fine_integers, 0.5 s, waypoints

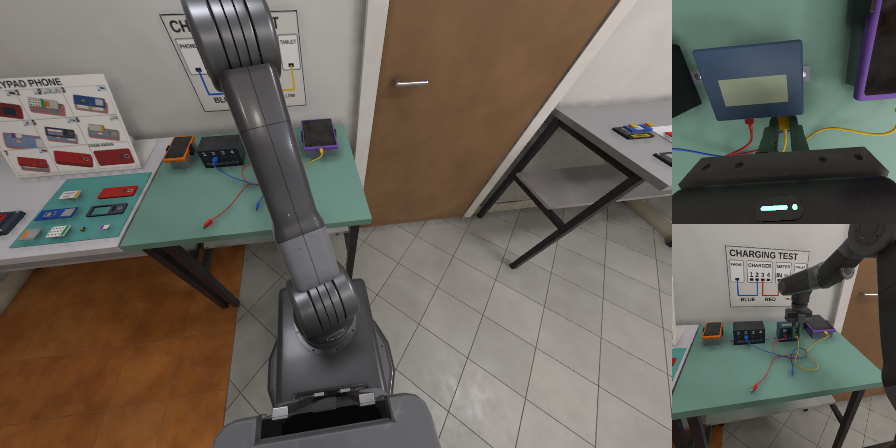R 614 116 893, 0 0 -100, 2 -100 0, 15. Base. Camera -95 -8 1395, 59 -7 -80, -12 -99 0
61428,11629,89334,31383,275,16,1470,0,0,0

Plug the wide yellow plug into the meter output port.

62952,11694,89371,31403,139,-96,0,-4,2,-3
